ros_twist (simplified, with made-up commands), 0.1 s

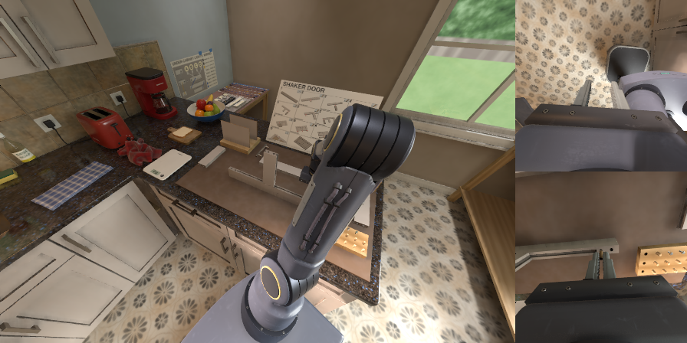R 176 -530 1023, 0 0 -100, -97 -26 0, 6. L 200 329 1127, 0 0 -100, 0 -100 0, 36. Base. Head -46 45. Camera 27 -59 1593, 49 -51 -70, -72 -69 0

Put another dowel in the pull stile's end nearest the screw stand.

right_twist: {linear: {x: 0.000, y: 0.000, z: 0.000}, angular: {x: 0.00, y: 0.00, z: 0.00}}
right_gripper: {position: 0.000}
left_twist: {linear: {x: 0.000, y: 0.000, z: 0.000}, angular: {x: 0.00, y: 0.00, z: 0.00}}
left_gripper: {position: 0.036}
cmd_vel: {linear: {x: 0.000, y: 0.000}, angular: {z: 0.00}}
head: {pan: 0.00, tilt: 0.00}
